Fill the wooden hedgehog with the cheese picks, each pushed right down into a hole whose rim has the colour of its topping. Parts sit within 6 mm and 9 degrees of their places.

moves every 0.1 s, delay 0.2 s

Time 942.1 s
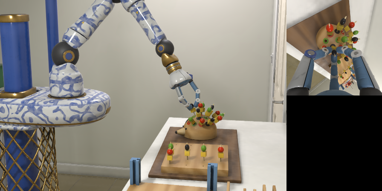C512 R550596655540585465533451419013t500484646i513507646m489506646e476486708

Rm494503500
Rm496503501
Rm498502501
R499497501
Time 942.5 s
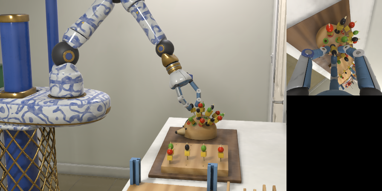C512 R550596655540585465533451419024t500479646i517510646m483509646e476486708

R497492503
R495487504501500500500
R493484504502501500500
R493484499503502499500
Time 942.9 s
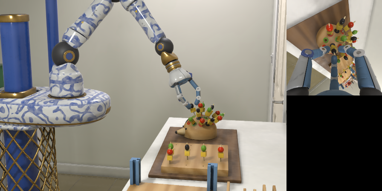C512 R549594656540585465534451419025t500479646i518510646m482510646e474485709

R495486494504503499500
R495488482504505500500
R495489469504507501500
R496491458505508502500
